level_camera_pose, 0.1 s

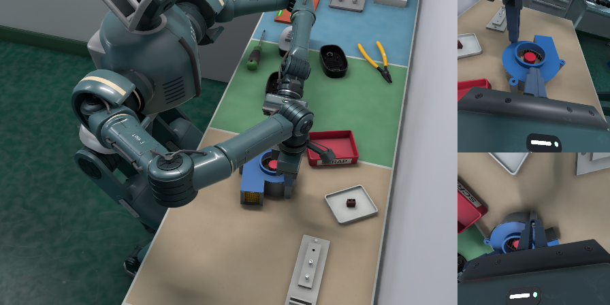R 126 991 770, 0 100 0, -29 0 -96, 7. L 102 992 889, -28 46 -84, -95 1 32, 0. Base. Camera 1062, -2 76 65, 100 2 0
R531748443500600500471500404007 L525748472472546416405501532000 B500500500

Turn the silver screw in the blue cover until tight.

R531748443500600500432500426000 L525749473472547416405500532000
